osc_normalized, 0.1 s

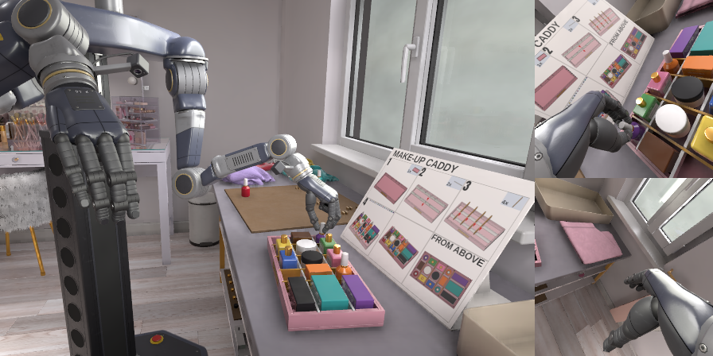R 401 -332 1013, 0 0 -100, 94 -34 0, 96, tips 15 -12 123, 21 106 124, 4 106 125, -13 107 122, -28 104 102. L 516 208 810, 5 0 -100, -100 -5 -5, 6, tips 15 -37 124, 24 -59 125, 6 -58 125, -10 -43 56, -22 -42 51. Base. Camera 762 -610 1143, -43 87 -24, 89 45 2

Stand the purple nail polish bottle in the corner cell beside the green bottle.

[0.000, 0.000, 0.000, 0.000, 0.000, 0.000, -1.00, 0.000, 0.000, 0.000, 0.000, 0.000, 0.000, 0.000, 0.000, 0.000, 0.000, 0.000, 0.000, 0.000, 0.000, 0.000, 0.000, 0.000, 0.000, 0.000, 0.000, 0.000, 0.79, 0.001, 0.013, 0.002, 0.001, -0.015, 0.002, 0.000, -0.007, 0.002, 0.000, 0.000, 0.000, 0.000, 0.000, 0.000, 0.000, 0.000, 0.000]
